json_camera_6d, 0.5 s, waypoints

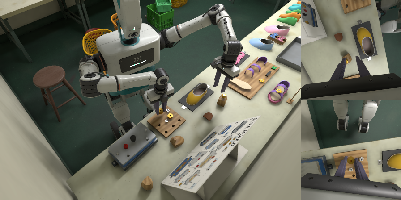R 55 58 1109, 3 63 78, 89 -37 26, 29. L 373 -69 1099, 4 63 78, -56 -63 54, 40. Base. Camera 954, -4 -63 -77
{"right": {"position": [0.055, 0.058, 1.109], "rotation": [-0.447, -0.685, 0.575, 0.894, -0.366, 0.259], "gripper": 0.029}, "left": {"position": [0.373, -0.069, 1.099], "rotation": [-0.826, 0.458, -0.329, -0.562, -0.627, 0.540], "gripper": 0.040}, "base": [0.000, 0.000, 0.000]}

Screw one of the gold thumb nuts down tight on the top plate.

{"right": {"position": [0.013, 0.069, 1.012], "rotation": [-0.689, -0.547, 0.476, 0.724, -0.550, 0.417], "gripper": 0.000}, "left": {"position": [0.374, -0.068, 1.098], "rotation": [-0.826, 0.453, -0.336, -0.563, -0.628, 0.537], "gripper": 0.040}, "base": [0.000, 0.000, 0.000]}
